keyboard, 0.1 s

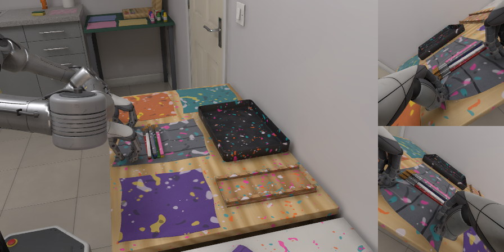R -229 607 888, 1 100 3, 98 -2 22, 11, tips 16 37 134, 25 64 135, 6 64 135, -12 65 131. L -264 612 1071, 1 100 -5, -98 0 -21, 0, tips 19 -51 131, 25 -59 135, 6 -59 134, -11 -56 131. Base. Camera 1427, -2 49 87, 100 4 0

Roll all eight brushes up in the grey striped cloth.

R> z4 index 0 -1 0 middle 0 -1 0
